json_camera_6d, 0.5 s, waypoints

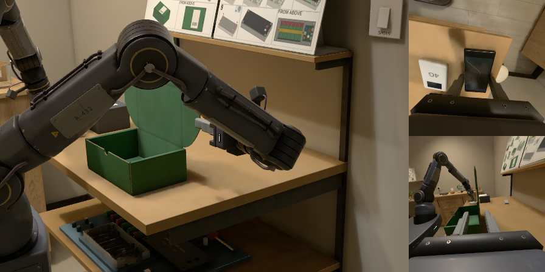R 10 -30 1235, -61 -22 76, 80 -17 58, 36. L -465 -34 1777, 23 87 44, -62 -22 75, 57. Base. Camera 1287, -3 -95 -30
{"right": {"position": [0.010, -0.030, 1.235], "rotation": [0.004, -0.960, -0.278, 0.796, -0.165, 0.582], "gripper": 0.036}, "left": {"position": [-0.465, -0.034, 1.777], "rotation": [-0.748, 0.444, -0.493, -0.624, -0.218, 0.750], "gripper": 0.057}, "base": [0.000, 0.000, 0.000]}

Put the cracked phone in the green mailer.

{"right": {"position": [0.010, -0.030, 1.235], "rotation": [0.004, -0.960, -0.279, 0.796, -0.166, 0.582], "gripper": 0.037}, "left": {"position": [-0.438, -0.079, 1.708], "rotation": [-0.756, 0.432, -0.493, -0.618, -0.219, 0.755], "gripper": 0.048}, "base": [0.000, 0.000, 0.000]}
